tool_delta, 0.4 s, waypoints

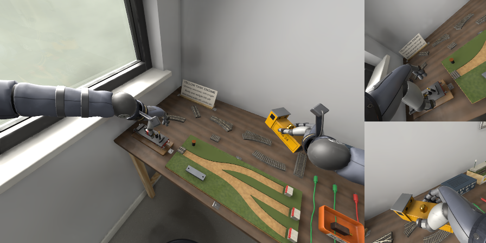R 398 419 371, -20 64 74, 97 0 26, 41, tips 15 14 124, 21 70 125, 4 70 125, -12 71 121, -27 70 109. L -98 471 413, 0 100 0, -56 0 -83, 68, tips 15 -7 124, 23 -91 125, 6 -89 125, -10 -40 66, -22 -39 60. Base. Camera 611, 0 72 70, 100 0 0

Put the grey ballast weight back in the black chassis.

R501500500500500500485t501522496i499489498m500495499r500499500l500499500 L613517517500500500477t500490500i500515500m501514500r500500500l500500500 B500500500
